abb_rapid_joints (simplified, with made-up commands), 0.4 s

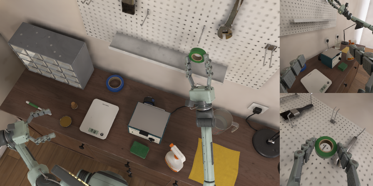R joints -43 130 71 75 -97 -16 -9, 686 -249 653, 64 45 62, 4 -83 56, 60. L joints 54 59 35 130 -66 87 33, 329 245 397, 67 -74 -7, -72 -66 20, 116. Torso joints 281. Camera 142 -235 1442, 39 15 -91, 36 -93 0
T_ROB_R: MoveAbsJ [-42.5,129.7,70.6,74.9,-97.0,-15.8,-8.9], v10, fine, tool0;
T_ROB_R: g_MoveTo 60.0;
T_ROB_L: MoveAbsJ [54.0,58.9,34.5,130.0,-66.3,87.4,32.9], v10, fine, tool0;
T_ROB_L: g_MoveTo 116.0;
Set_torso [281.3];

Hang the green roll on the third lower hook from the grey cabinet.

T_ROB_R: MoveAbsJ [-42.5,131.5,69.9,72.7,-97.6,-16.3,-7.4], v30, fine, tool0;
T_ROB_R: g_MoveTo 46.0;
T_ROB_L: MoveAbsJ [53.9,58.7,34.7,129.9,-66.3,87.5,32.8], v10, fine, tool0;
